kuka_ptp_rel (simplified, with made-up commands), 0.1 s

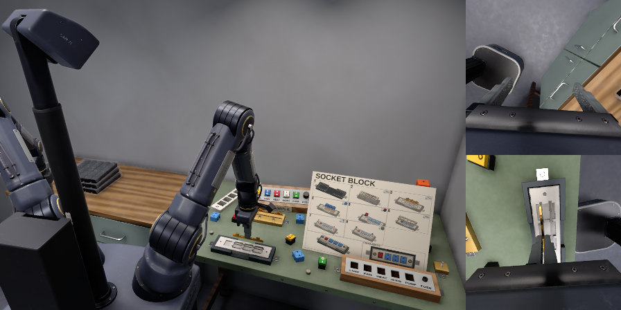R joints 7 35 -17 113 -20 28 94, 400 -326 80, 0 0 -100, -99 13 0, 2. L joints 32 15 -9 106 -17 47 -97, 331 471 180, 0 0 -100, 92 40 0, 110. Torso joints 576. Base. Camera -561 -511 877, 88 21 -43, 22 -97 -3

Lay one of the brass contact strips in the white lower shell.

R: PTP_REL {A1 0.38, A2 0.64, A3 -0.06, A4 0.04, A5 -0.02, A6 -0.78, A7 -0.17}
R: GRIP(0.0)
